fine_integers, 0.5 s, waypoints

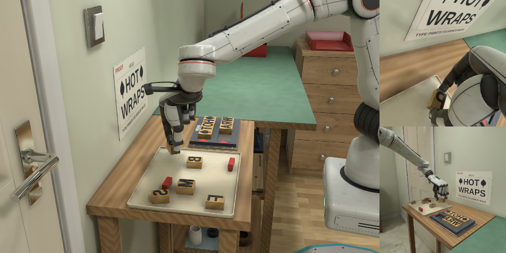R 615 160 862, 0 0 -100, 60 -80 0, 21, tips 21 36 176, 21 95 178, 9 63 90, -14 59 80, -31 59 73. Base. Camera 286 1058 1320, 27 -88 -39, -96 -29 -1
61498,16009,86220,29774,9912,-18,2107,2132,3641,17628,2145,9504,17813,885,6252,8970,-1414,5908,8026,-3094,5904,7257,0,0,0

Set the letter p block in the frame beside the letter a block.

56812,7611,87384,26489,16205,220,655,2207,4434,17462,2239,8750,17646,885,6328,8921,-1451,6061,7950,-3038,5887,7256,1,4,1
